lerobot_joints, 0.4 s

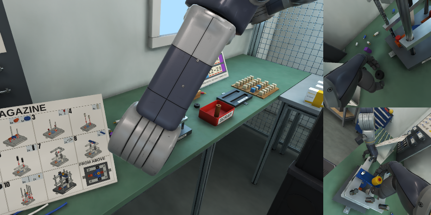R joints 29 66 -110 76 102 -39 -55, 435 -2 188, -1 0 -100, -1 100 0, 31, tips 15 24 124, 24 70 126, 6 70 124, -10 43 56, -22 42 50. L joints 84 34 -138 79 -19 -37 78, 382 193 24, 0 0 -100, -100 -2 0, 44, tips 15 -18 124, 24 -76 125, 6 -77 125, -10 -41 66, -21 -39 59. Torso joints 808. Base. Camera -126 557 608, 62 -58 -52, -66 -75 5
{"right_j1.pos": 28.6, "right_j2.pos": 65.6, "right_j3.pos": -110.4, "right_j4.pos": 76.5, "right_j5.pos": 101.8, "right_j6.pos": -38.7, "right_j7.pos": -54.8, "right_grip.pos": 32, "right_thumb_x.pos": 14.9, "right_thumb_y.pos": 24.0, "right_thumb_z.pos": 124.1, "right_index_x.pos": 24.2, "right_index_y.pos": 70.0, "right_index_z.pos": 125.6, "right_middle_x.pos": 6.0, "right_middle_y.pos": 70.0, "right_middle_z.pos": 124.3, "right_ring_x.pos": -10.0, "right_ring_y.pos": 42.8, "right_ring_z.pos": 55.7, "right_little_x.pos": -21.9, "right_little_y.pos": 41.9, "right_little_z.pos": 50.4, "left_j1.pos": 84.2, "left_j2.pos": 33.5, "left_j3.pos": -138.2, "left_j4.pos": 78.9, "left_j5.pos": -19.1, "left_j6.pos": -36.5, "left_j7.pos": 77.7, "left_grip.pos": 46, "left_thumb_x.pos": 15.1, "left_thumb_y.pos": -17.5, "left_thumb_z.pos": 124.1, "left_index_x.pos": 23.8, "left_index_y.pos": -76.3, "left_index_z.pos": 125.1, "left_middle_x.pos": 6.4, "left_middle_y.pos": -76.6, "left_middle_z.pos": 125.1, "left_ring_x.pos": -9.7, "left_ring_y.pos": -40.6, "left_ring_z.pos": 66.1, "left_little_x.pos": -21.4, "left_little_y.pos": -39.1, "left_little_z.pos": 59.5, "t1.pos": 808.1, "forward.pos": 0.0, "left.pos": 0.0, "turn_left.pos": 0.0}

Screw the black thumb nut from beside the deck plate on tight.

{"right_j1.pos": 28.6, "right_j2.pos": 65.6, "right_j3.pos": -110.4, "right_j4.pos": 76.5, "right_j5.pos": 101.8, "right_j6.pos": -38.7, "right_j7.pos": -54.7, "right_grip.pos": 43, "right_thumb_x.pos": 14.9, "right_thumb_y.pos": 18.7, "right_thumb_z.pos": 124.2, "right_index_x.pos": 24.1, "right_index_y.pos": 75.9, "right_index_z.pos": 125.6, "right_middle_x.pos": 6.0, "right_middle_y.pos": 75.0, "right_middle_z.pos": 125.3, "right_ring_x.pos": -9.9, "right_ring_y.pos": 40.6, "right_ring_z.pos": 62.0, "right_little_x.pos": -20.9, "right_little_y.pos": 38.8, "right_little_z.pos": 57.8, "left_j1.pos": 84.3, "left_j2.pos": 32.5, "left_j3.pos": -138.0, "left_j4.pos": 76.9, "left_j5.pos": -20.5, "left_j6.pos": -35.4, "left_j7.pos": 78.4, "left_grip.pos": 28, "left_thumb_x.pos": 15.1, "left_thumb_y.pos": -24.2, "left_thumb_z.pos": 124.2, "left_index_x.pos": 23.9, "left_index_y.pos": -71.2, "left_index_z.pos": 125.2, "left_middle_x.pos": 6.4, "left_middle_y.pos": -71.5, "left_middle_z.pos": 125.2, "left_ring_x.pos": -9.8, "left_ring_y.pos": -40.9, "left_ring_z.pos": 66.2, "left_little_x.pos": -21.0, "left_little_y.pos": -39.4, "left_little_z.pos": 59.8, "t1.pos": 808.1, "forward.pos": 0.0, "left.pos": 0.0, "turn_left.pos": 0.0}
